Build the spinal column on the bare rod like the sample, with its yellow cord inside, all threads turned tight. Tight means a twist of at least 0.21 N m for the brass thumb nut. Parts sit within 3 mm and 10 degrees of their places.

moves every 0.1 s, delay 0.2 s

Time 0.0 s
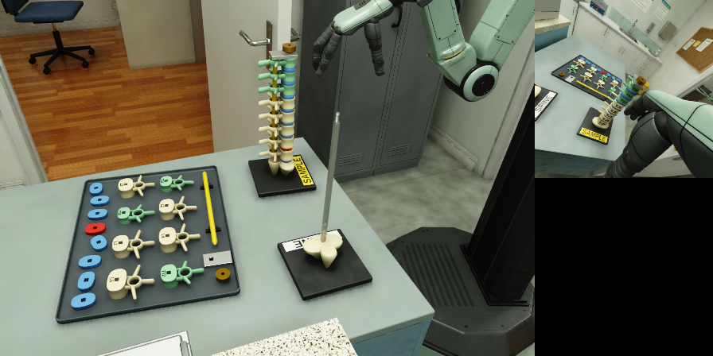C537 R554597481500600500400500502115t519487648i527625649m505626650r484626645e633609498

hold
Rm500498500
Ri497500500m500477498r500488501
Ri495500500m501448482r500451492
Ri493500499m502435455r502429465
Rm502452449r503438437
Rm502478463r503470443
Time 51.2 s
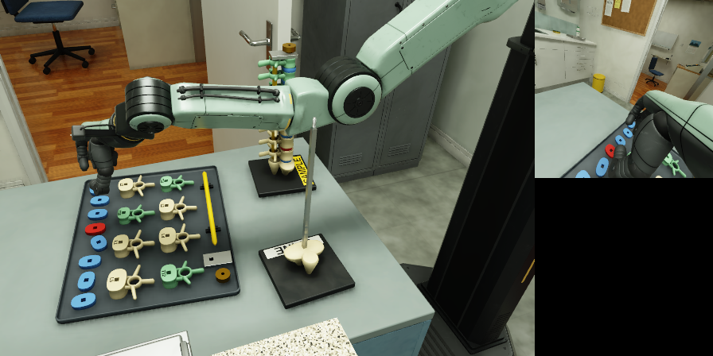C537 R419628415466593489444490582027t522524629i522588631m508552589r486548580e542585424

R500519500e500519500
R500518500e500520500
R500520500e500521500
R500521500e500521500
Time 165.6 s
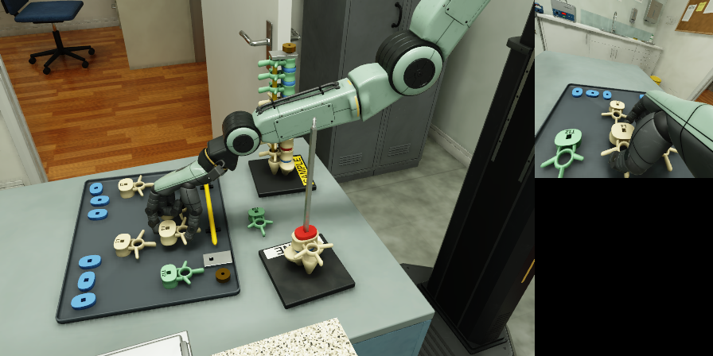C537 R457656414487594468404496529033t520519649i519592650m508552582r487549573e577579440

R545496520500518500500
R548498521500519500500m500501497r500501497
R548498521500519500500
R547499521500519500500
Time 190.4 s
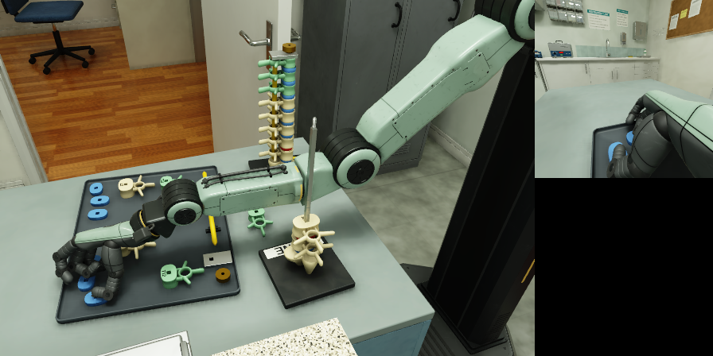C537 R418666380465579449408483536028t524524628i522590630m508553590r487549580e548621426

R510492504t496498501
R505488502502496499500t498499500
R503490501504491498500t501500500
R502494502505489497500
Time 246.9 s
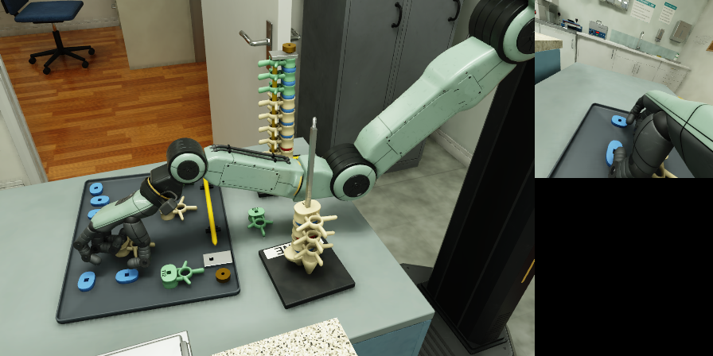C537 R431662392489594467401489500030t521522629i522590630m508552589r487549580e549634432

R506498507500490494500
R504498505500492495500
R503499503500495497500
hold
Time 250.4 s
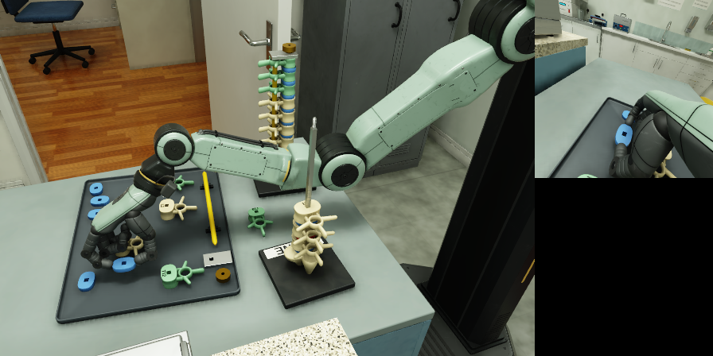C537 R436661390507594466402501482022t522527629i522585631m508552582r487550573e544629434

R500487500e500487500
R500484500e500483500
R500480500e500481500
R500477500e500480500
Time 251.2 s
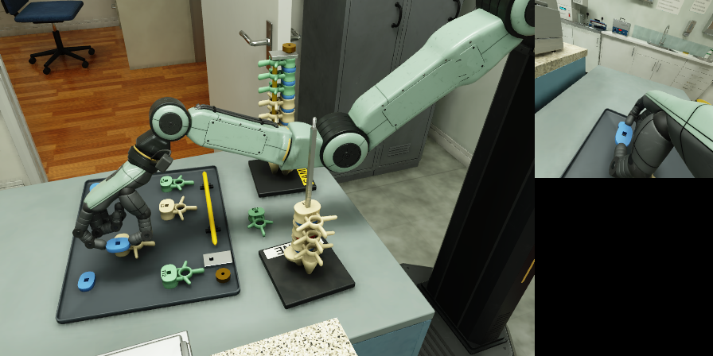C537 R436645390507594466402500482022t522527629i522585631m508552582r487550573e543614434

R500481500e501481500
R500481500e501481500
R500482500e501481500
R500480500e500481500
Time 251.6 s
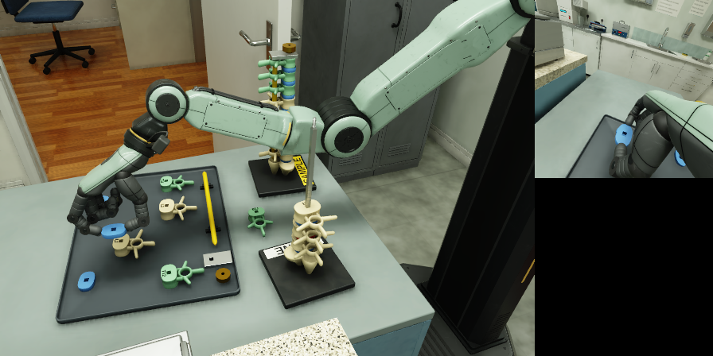C537 R436636390507594466402500482022t522527629i522585631m508552582r487550573e543605434

R500482500e501482500
R500481500e501481500
R501481500e501481500
R500481500e501481500
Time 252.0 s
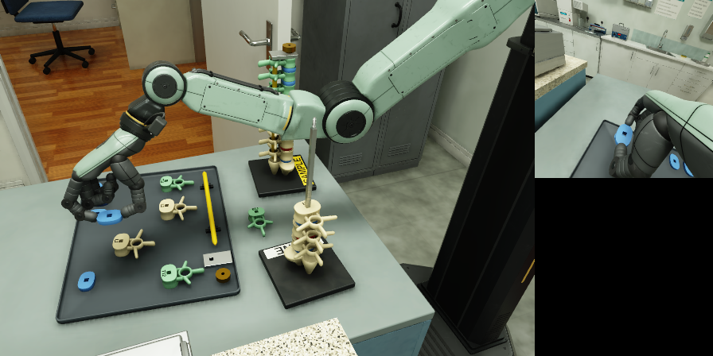C537 R436629390507594466402500482022t522527629i522585631m508552582r487550573e543599434

R500482500e500481500
R500480500e500481500
R500480500e500481500
R500482500e500481500
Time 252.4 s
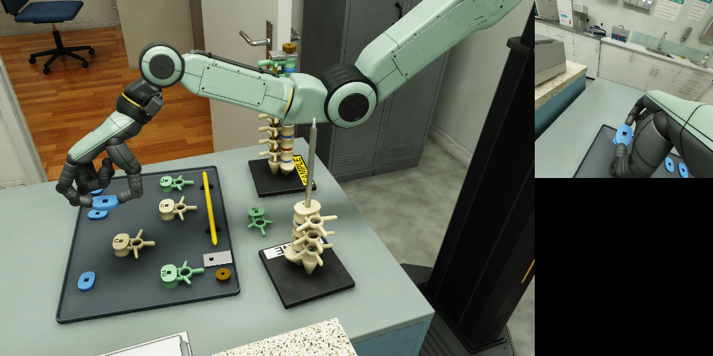C537 R436620390507594466402500482022t522527629i522585631m508552582r487550573e543590434

R500481500e501481500
R500480500e500481500
R500481500e500482500
R500482500e501482500
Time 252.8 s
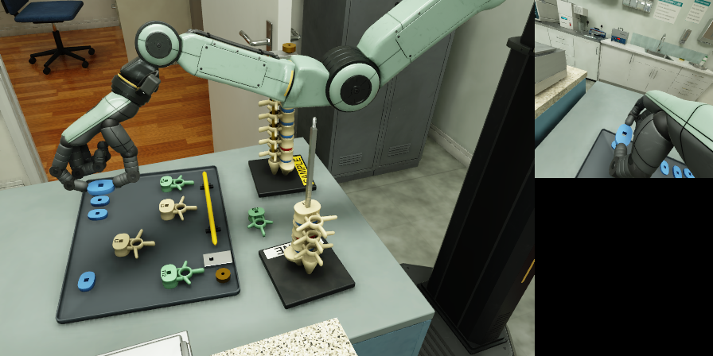C537 R436611390507594466402500482022t522527629i522585631m508552582r487550573e543582434

R500482500e501481500
R500481500e501481500
R500481500e501481500
R500480500e500481500
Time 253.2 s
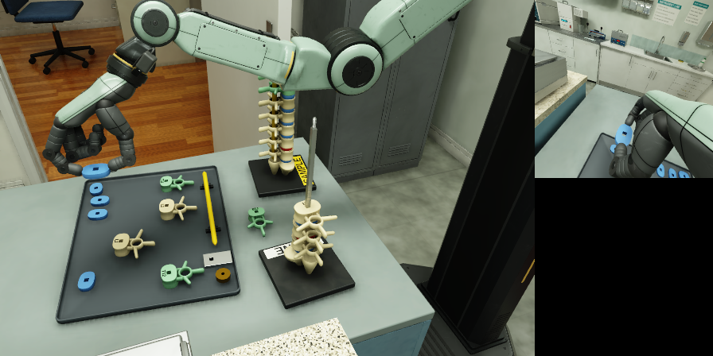C537 R436602390507594466402500482022t522527629i522585631m508552582r487550573e543571434

R500481500e501482500
R500483500e501482500
R500487500e502482500
R500491500e502486500
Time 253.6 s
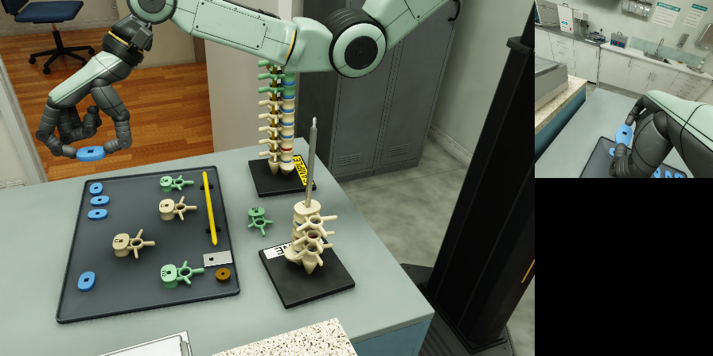C537 R436595390507594466402500482022t522527629i522585631m508552582r487550573e543565434

R500495500e501493500
hold
R500499500
hold
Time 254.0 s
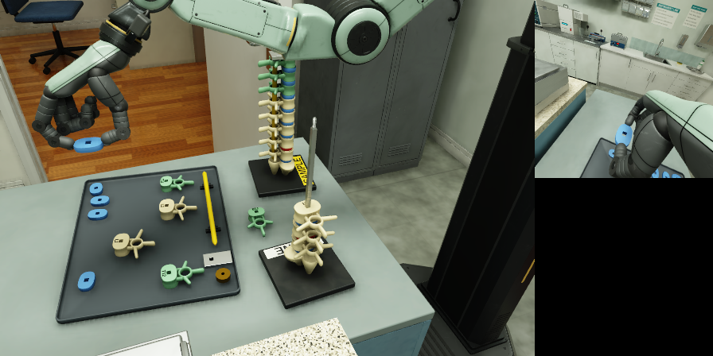C537 R436591390507594466402501482022t522527629i522585631m508552582r487550573e543559434

hold
R512497502500499500500
R524496504
R535495506500498500500
R544493508500497500500
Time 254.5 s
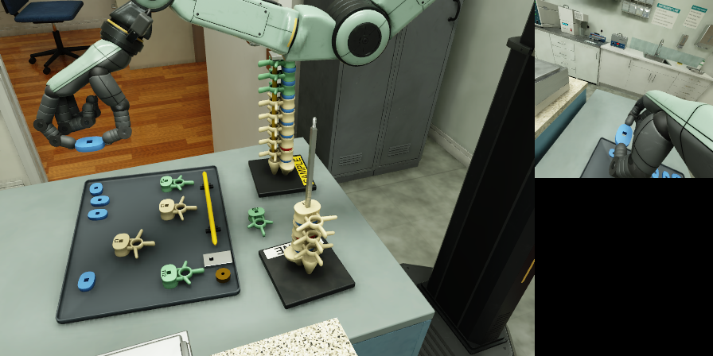C537 R438591390507594466402500481022t522527629i522585631m508552582r487550573e545561434

R549492509500497500500t501503499i501496498
R550492510500497499500m500501499
R550491510500497499500m500501498r500500499
R549490510500496499500t500504499i500496499m500501497r500501498
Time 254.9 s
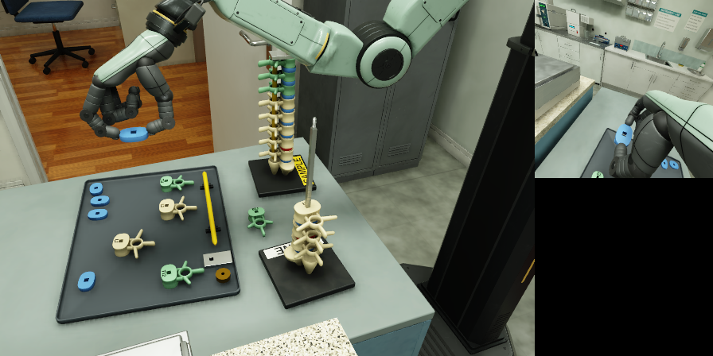C537 R459588394506594467402499478022t522527629i523585630m508552582r487550573e561575438

R549490510500496498500r500501497
R550489510500496498500m500500498
R550489509500496498500
R550490509500496499500
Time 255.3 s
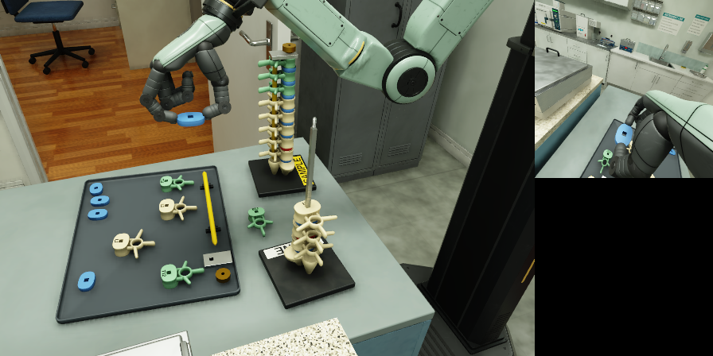C537 R481583399508594467403499474022t522527629i523584630m508553579r487551570e574583441

R550491508500496499500
R550493506500496498500
R548496503500496498500
R545498501500496499500
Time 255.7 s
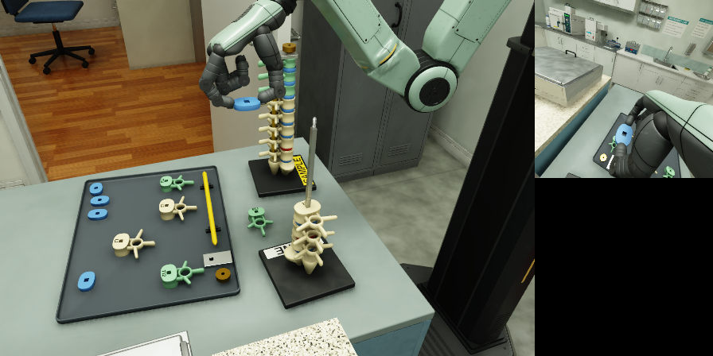C537 R503579403509594467405499469022t522527629i523584630m508553579r487551570e587588443

R535500499500497499500
R523502498
R511501499500498499500t500503499
R503500500i500497499
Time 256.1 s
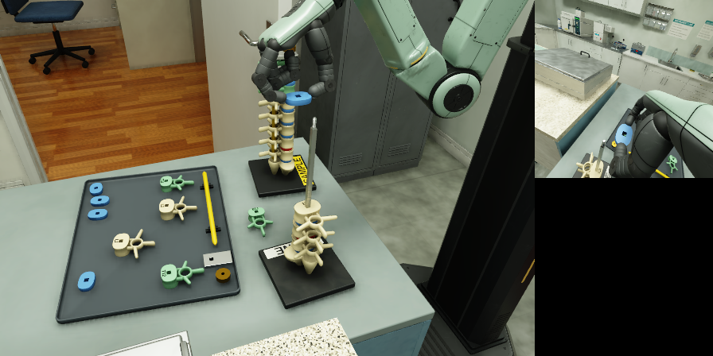C537 R519578403511594468406499466022t522527629i523584630m508553579r487551570e596591444

Rt500502500i500498500m500500501r500499501
R500500500500500499500m500500502r500499502
Rt500502499m500499503r500499503
R501500499
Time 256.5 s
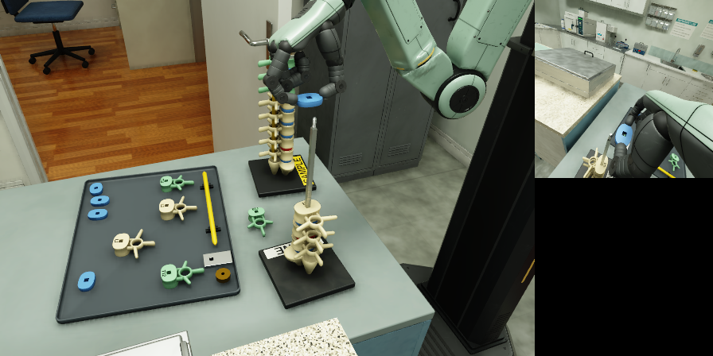C537 R522579403512594468407500464023t522527629i522585630m508553579r487550570e598591444

R502502493
R504504488
R505504487500501500500
R505503488
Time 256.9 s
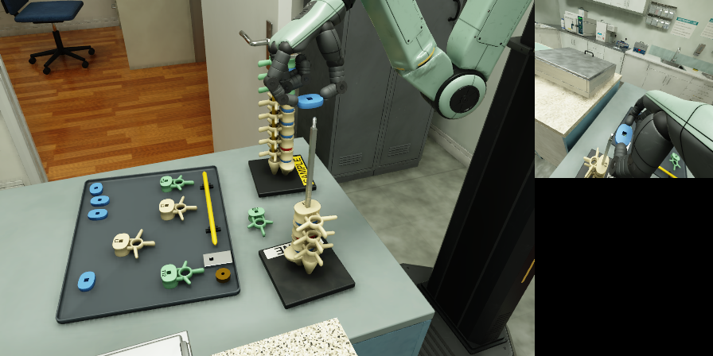C537 R523579402512594468407500464022t522527629i522585631m508552582r487550573e598591444

R503506493
R501509499
R500511501
R500513500
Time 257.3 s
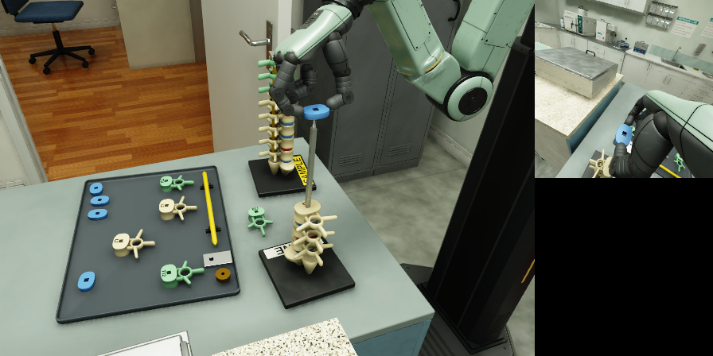C537 R525582397512594468406500465022t522527629i522585631m508552582r487550573e602592443

R500516500
R500519500
R500526500
R500533500
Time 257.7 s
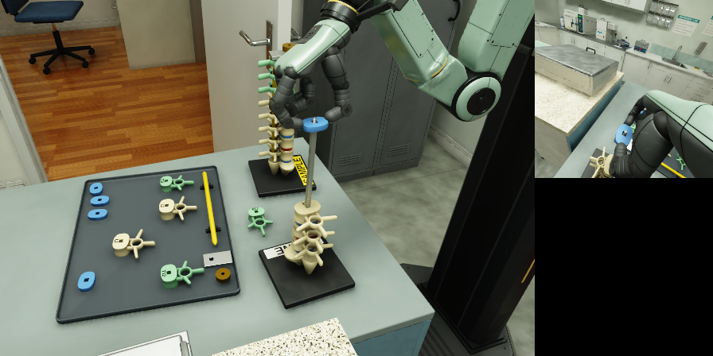C537 R525587397512594468406500465022t522527629i522585631m508552582r487550573e606593444

R501542500
R501549500
R500550500i500496499
R500548500
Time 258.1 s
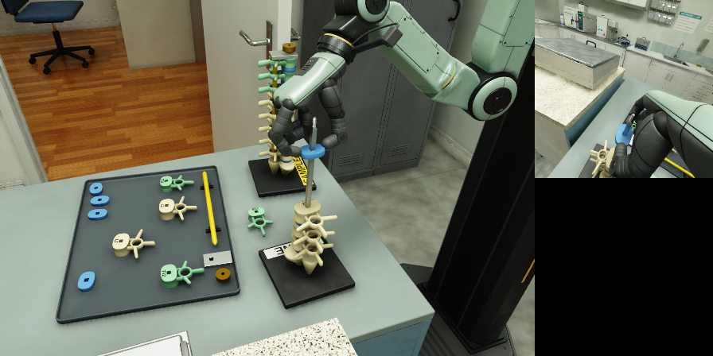C537 R525602397513594468406501465022t522527629i522585631m508552582r487550573e616594447

R500540500t501503499m500501499r500500499
R500530500i501495498m500501498r500501498
R500519500t500503499m500501497r500501497
R501511500i501496499
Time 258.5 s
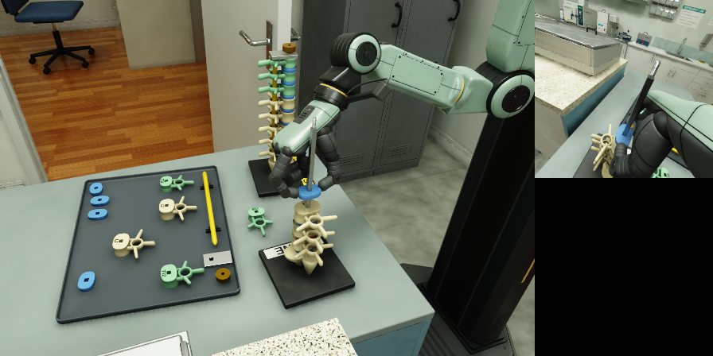C537 R525623397513594468406501465022t522527629i522585631m508552581r487550573e625593449

R500505500m500500499r500500499
Rt500502500i500497500m500500501r500499501
Ri500497499m500499502r500499502
Rm500499503r500499502
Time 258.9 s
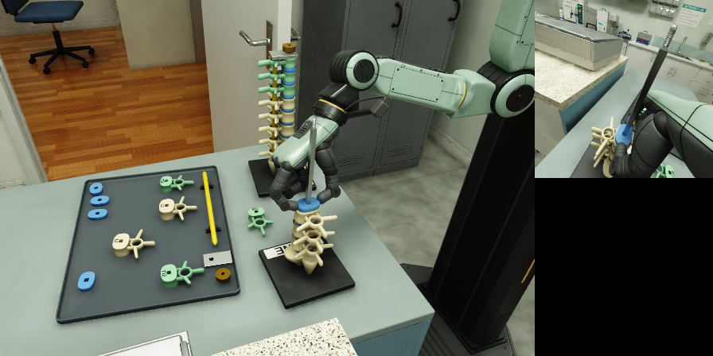C537 R525629397512594468406500465022t522528629i523584630m508553579r487551570e627593449

hold
Rm500500501
Rt500501500i500499500m500500499
Rt500499500i500501500r500500499
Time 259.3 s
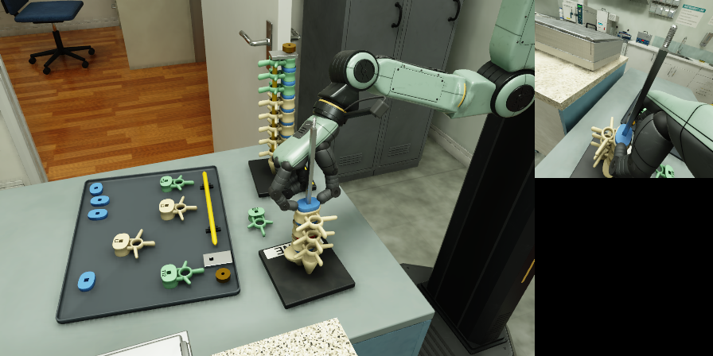C537 R525629397512594468406500465023t523527629i522585630m508552581r487549572e627593449

hold
Rt500499500i500501500
Rt500498500i500501500
Rt500496500i500503500
Rt499495500i499505500
hold
Rt499499500m500500502r500500502
R500498500t500501500i500499500m500500505r500499505
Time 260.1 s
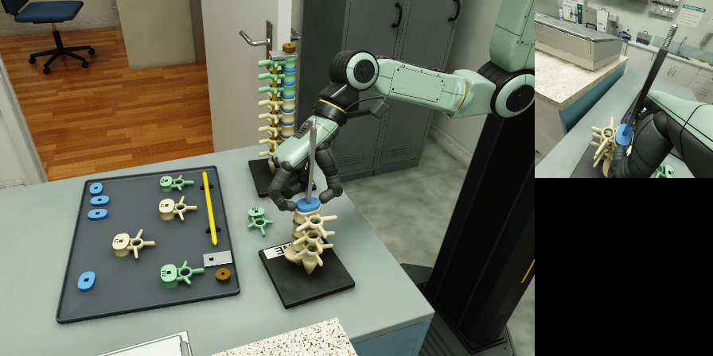C537 R525629397512594468406500465030t522522629i522589630m508552581r487549571e627593449

R499489504i500499500m500500507r500499507
R497480509m500500506r500499506
R495480514m500500504
R494486515r500500502
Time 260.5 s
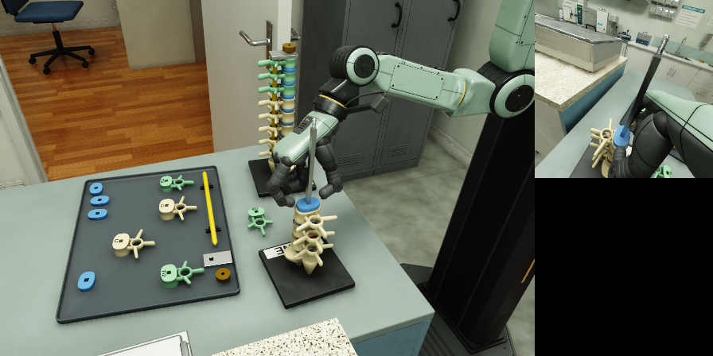C537 R524626398512594468406500465029t522522629i522590630m508552586r487548577e626593449

R496493509
Rm500500501
R500500500
hold
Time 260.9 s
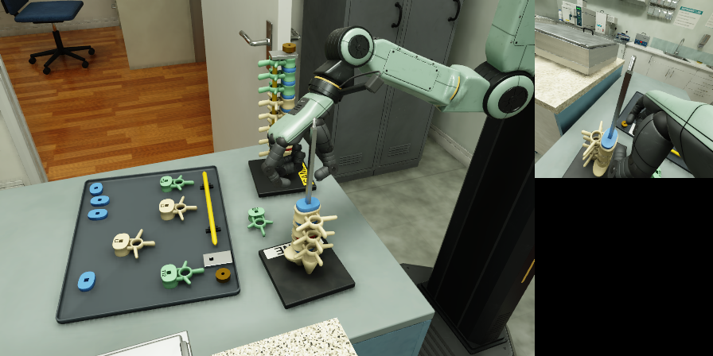C537 R522620403512594468406500465029t522522629i522590630m508552589r487548579e624594448

hold
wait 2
R500499501
hold
hold
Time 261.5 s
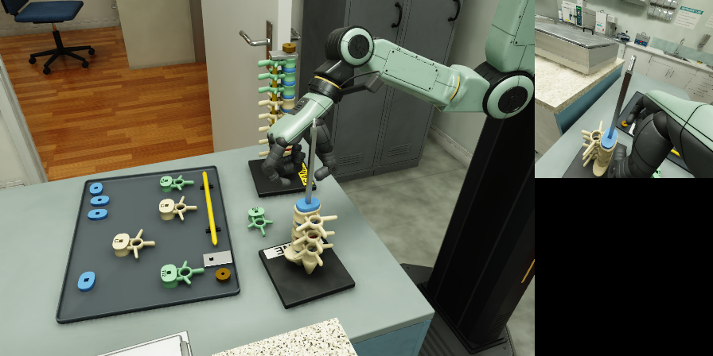C537 R522620403512594468406500465029t522522629i522590630m508552590r487548579e624594448

hold
Rt500500501i500501502
Rt500495509i498508511
Rt500483518i497521518
Rt499471518i498528516
Rt501472510i500522508
Rt498481501
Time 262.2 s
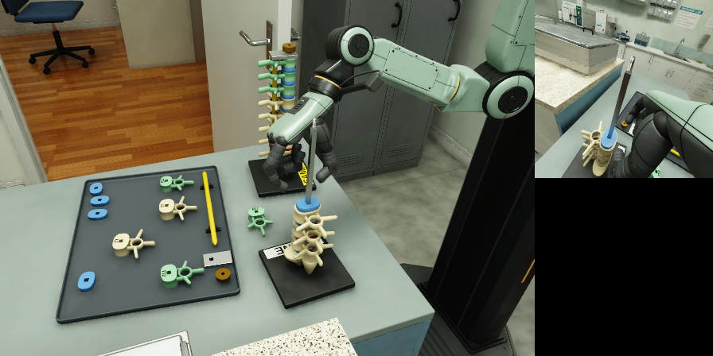C537 R522620403512594468406500465047t522512643i519605646m508552590r487548579e624594448

Rt498492498i501505499
hold
hold
R489504504503499502500t500503501i500495501
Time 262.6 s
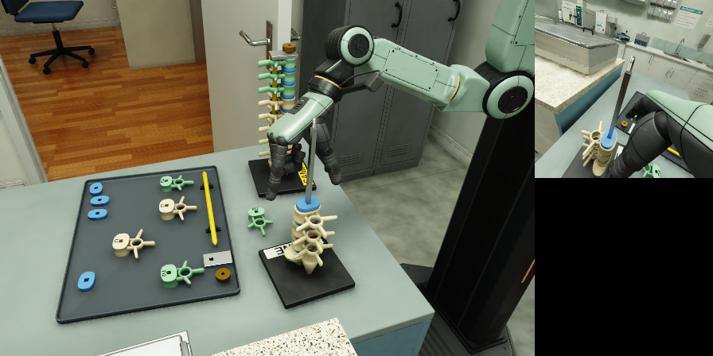C537 R522620403512594468406500465079t521488648i520621650m508552590r487548579e624594448

R478509509507497503500t500507501i500490501
R468514513509496504500t500510501i500488501
R459517517511496505500t500511500i500489500
R456518519512496506500t500511500i500490500
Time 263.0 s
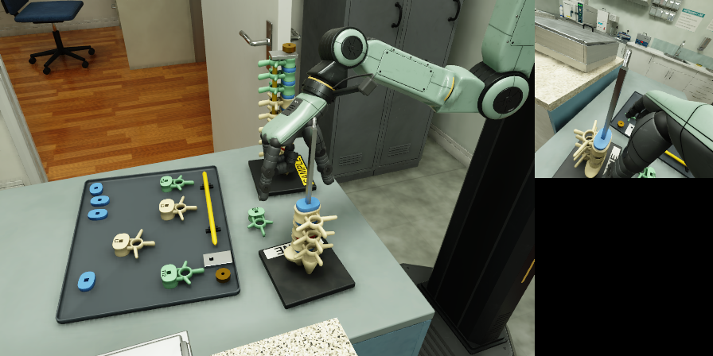C537 R518622406511596473407500463076t520490648i520618650m508552590r487548579e619594447

R456519519511496506500t500511500i500489500
R456519519511496507500t500511500i500495500
R456519519511496507500t500505500i500495500
R455519519511496507500t500504500
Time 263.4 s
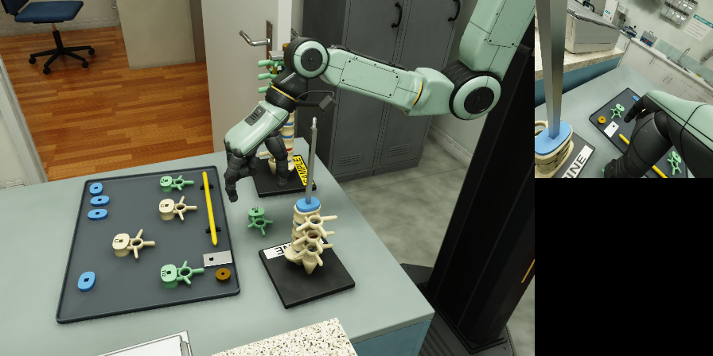C537 R498631414505599489410500457055t520504649i520605650m508552590r487548579e605593446

R455519520512495508500t500501500
R456519520512495509500t500505500i500494500m500500498r500500499
R457520519511496509500t500501500i499500500m500501500r500500501
R458519518511496509500t500501500
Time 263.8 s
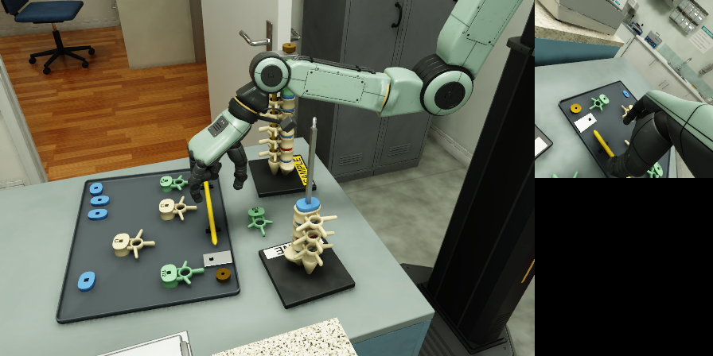C537 R478639424495600506413499450046t520511649i520600650m508552590r487548579e590589445

R461517517510496508500m500500501r500500501
R470513513508497507500i500501500
R480509509506498505500
R491505505503499503500
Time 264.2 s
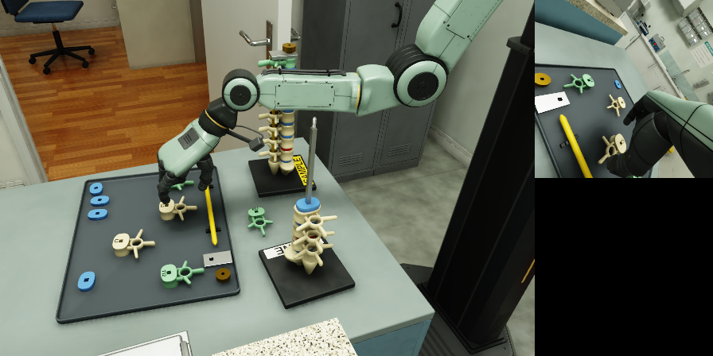C537 R457648433482596523417498444045t520512649i519600650m508553590r487548580e574583445

hold
hold
hold
R496506504
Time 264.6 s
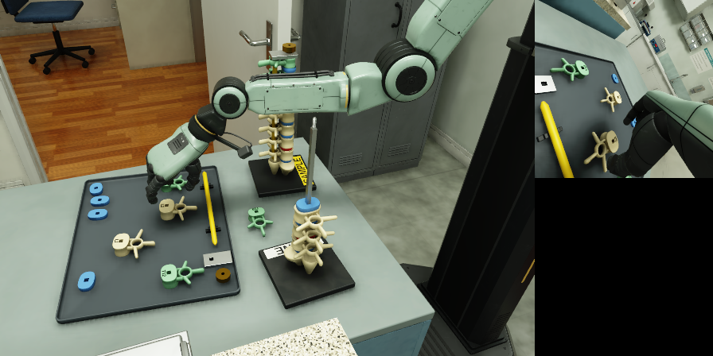C537 R453650435478594526418497442044t520512649i519600650m508552590r487548580e573583445

R493513509500501500500
R493518509500502500500
R495520506
R498520503
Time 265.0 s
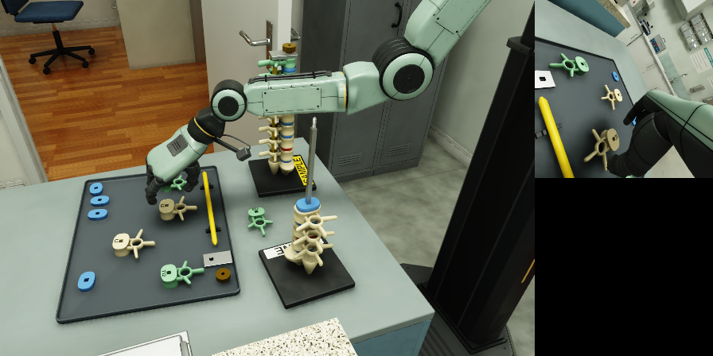C537 R451654438478594527418497443044t520512649i519600650m508552590r487548580e569581446

R500518501
R501513500
R500509500
R499504500
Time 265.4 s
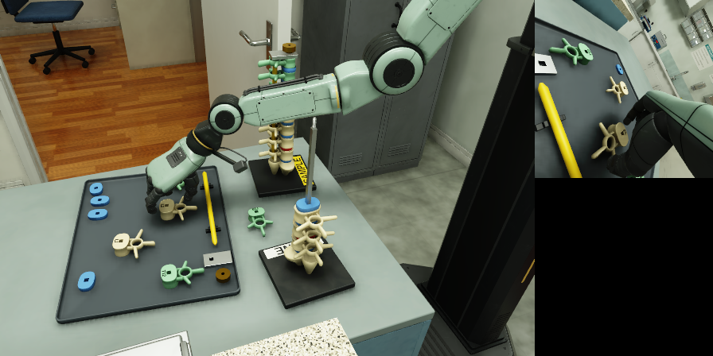C537 R450662439479594527417497444044t520512649i519600650m508552590r487548580e566579446

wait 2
Rt500502500i500498500
Rt500505500i500495500
hold
Rt500505500i500495500
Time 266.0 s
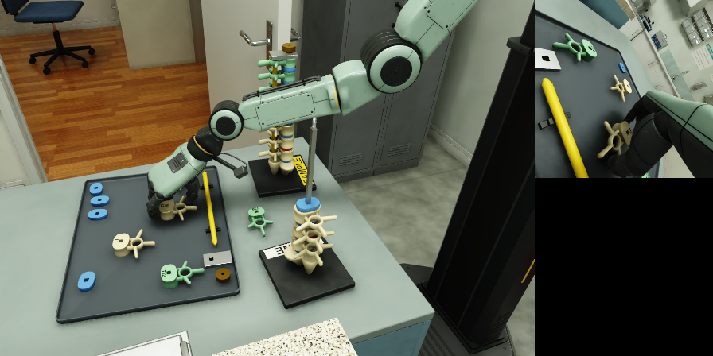C537 R450664439478594527417497444044t520512649i519599650m508552590r487548580e565578446

Rt500504500i500495500
Rt500504500i500495500
Rt500499500i500499500
Rt501505499i501495499m500500499r500500499
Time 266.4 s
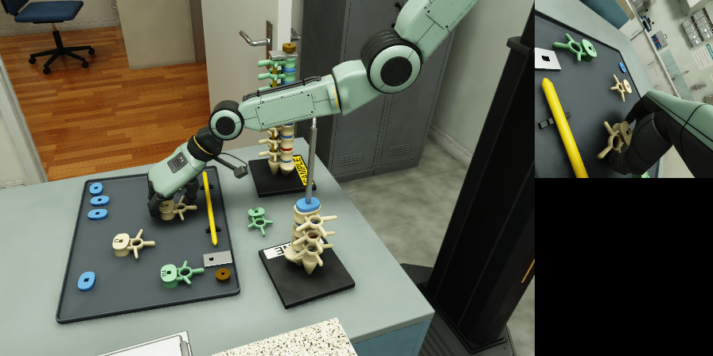C537 R450664439478594527417497444036t519518649i519593650m508552590r487548580e565578446

Rt501511499i502489499m500500496r500500496
Rt501516498i502485498
R500499500m500500496r500500496
R500493500t501517498i501485498m500500496r500500496
R500485500m500500496
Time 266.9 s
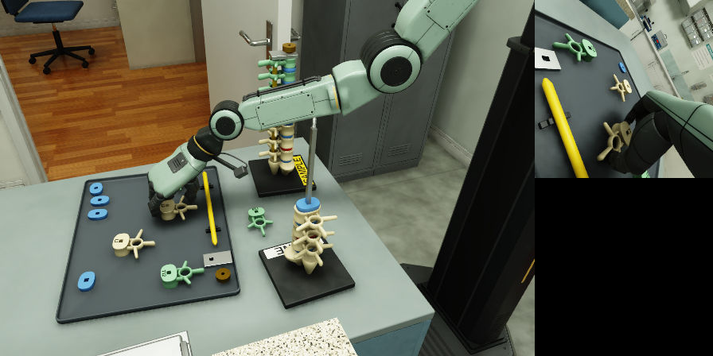C537 R450664439478594527417497444033t520519649i520591650m508552586r487548577e565578446

R500482500m500500496r500500497
R501483500i502484498m500500496r500501497
R501490500
Rm500500497r500501497
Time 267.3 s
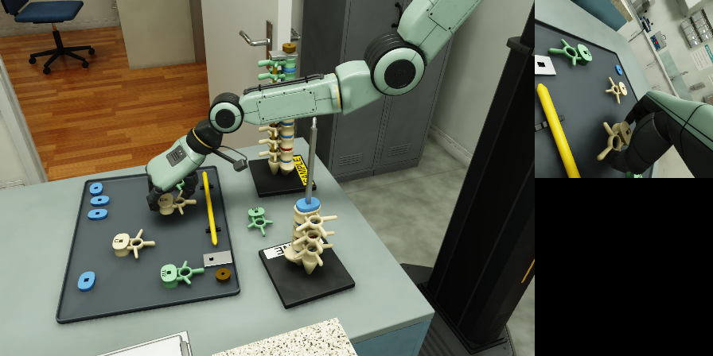C537 R450658439478594527417497444033t520520649i519591650m508553581r487548573e568580446

Ri502484497m500501497r500501497
R499499500
hold
R500494500m500501499r499502499e500494500
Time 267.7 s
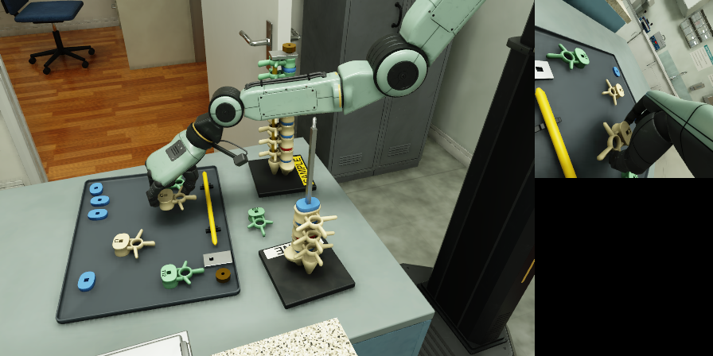C537 R450656439478594527417497444033t520520649i520591650m508553577r487550569e568580446

R500486500e501486500
R500480500e501481500
R501480500e501480500
R500484500e500481500
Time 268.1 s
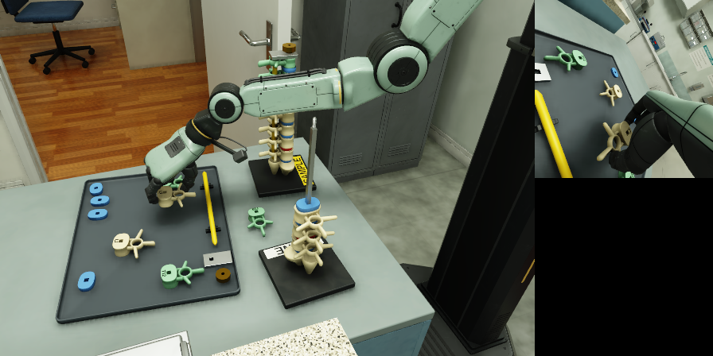C537 R450653439478594527417497444034t520520649i520591650m508554576r486552568e569578446

R500491500e500489500
hold
hold
hold
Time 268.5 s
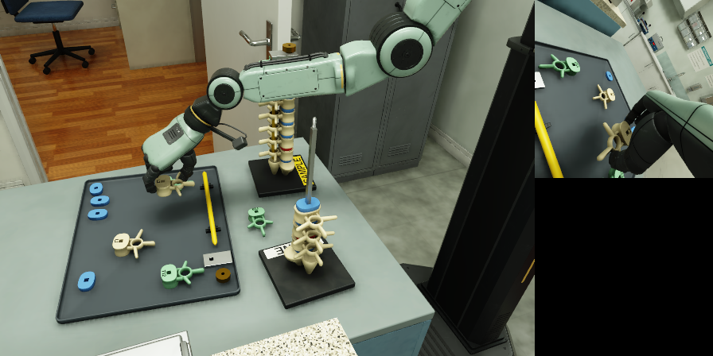C537 R450646439478594527417497444034t520520649i520591650m508554576r486552567e568570446

hold
R511500500500504500500
R523501500499509500500
R536501502499512500500
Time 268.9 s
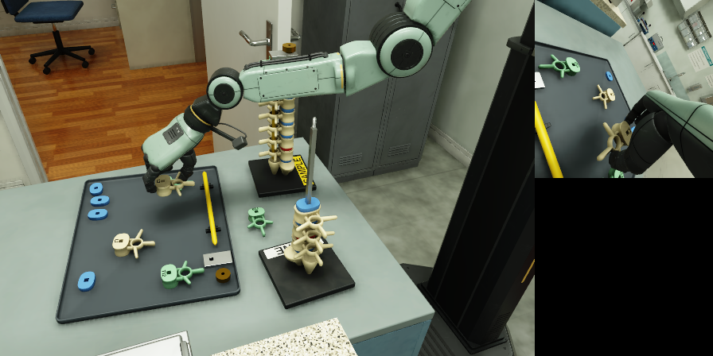C537 R451646439478594527417497445034t520520649i520591650m508554576r486552567e568570446

R545499504500515500500
R550499505500516500500
R551499506500515500500
R550500505500515499500
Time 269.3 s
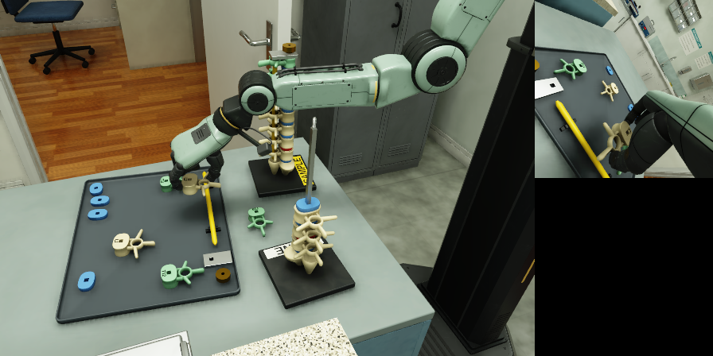C537 R471646441485594530406496465034t520520649i520591650m508554576r486552567e591580445

R550500504500516499500
R551501502500517499500
R552503499501517499500
R551505497501517500500
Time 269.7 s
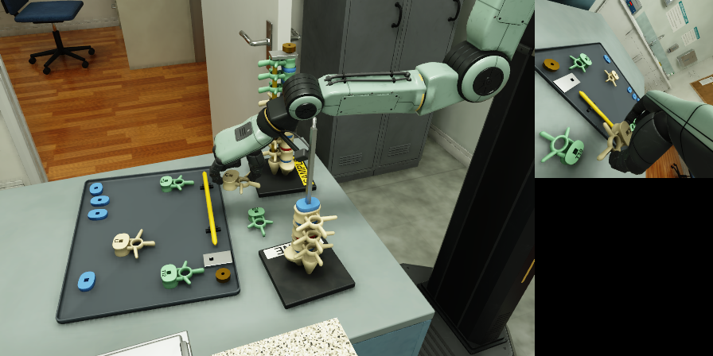C537 R491646442492595532401496486034t520520649i520591650m508554576r486552567e607583446

R550507495501518499500
R550509493501518499500
R549511491501518499500
R546513489501517499500
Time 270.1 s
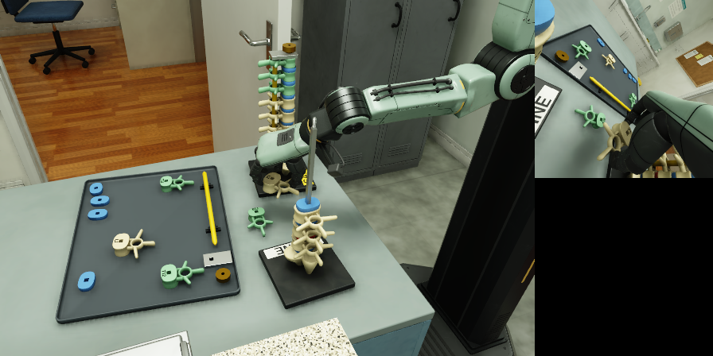C537 R514648441500594533401496513034t520520649i520591650m508554576r486552567e624583449

R542514489501515499500
R532512491500512498500
R521509494500508498500
R510505497
